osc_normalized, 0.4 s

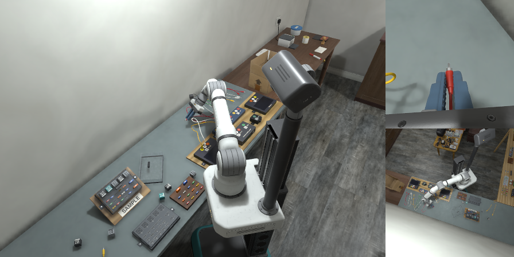R 162 -652 90, 64 18 -75, 32 -95 4, 10. Base. Camera 314 731 1279, -9 -73 -68, -99 16 -4

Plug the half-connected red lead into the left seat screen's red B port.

[-0.025, 0.096, 0.247, -0.247, 0.297, 0.224, 0.99, 0.000, 0.000, 0.000]
